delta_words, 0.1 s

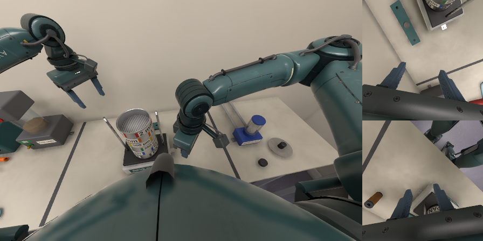R 25 365 190, 0 100 1, -44 0 -90, 46. L -334 292 356, 0 100 -1, -45 -1 -89, 72. Base. Head -7 50. Camera 551, 0 76 64, 100 0 0

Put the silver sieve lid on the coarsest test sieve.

R right 0 L right 0 tipaway 0 B500519448 E500500
